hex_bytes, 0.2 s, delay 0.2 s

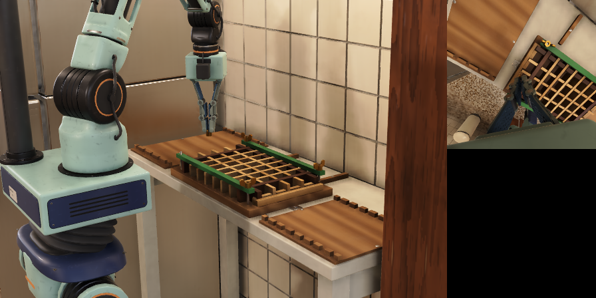R -51 473 1774, 0 100 1, 98 0 -18, 3. Base. Camera 590, -1 29 96, 100 3 0

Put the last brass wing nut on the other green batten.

70B6BE853810817675FFF800800800
